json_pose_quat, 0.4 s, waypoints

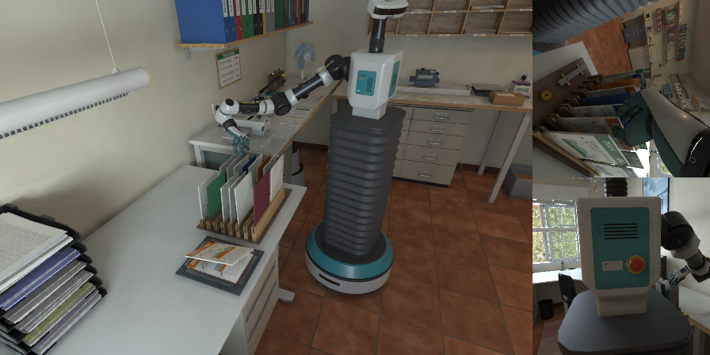R 508 -433 225, 52 24 -82, -33 94 7, 14, tips 15 33 124, 21 61 125, 4 61 125, -12 61 121, -28 64 109. Base. Camera 1464 470 864, -68 -53 -51, -60 80 -4
{"arm": {"position": [0.508, -0.433, 0.225], "rotation": [0.291, -0.147, 0.942, 0.084], "gripper": 0.014, "thumb": [0.015, 0.033, 0.124], "index": [0.021, 0.061, 0.125], "middle": [0.004, 0.061, 0.125], "ring": [-0.012, 0.061, 0.121], "little": [-0.028, 0.064, 0.109]}, "base": [0.000, 0.000, 0.000]}

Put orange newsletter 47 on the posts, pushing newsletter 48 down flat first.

{"arm": {"position": [0.509, -0.436, 0.212], "rotation": [0.291, -0.147, 0.942, 0.082], "ring": [-0.012, 0.061, 0.122], "little": [-0.027, 0.063, 0.110]}}
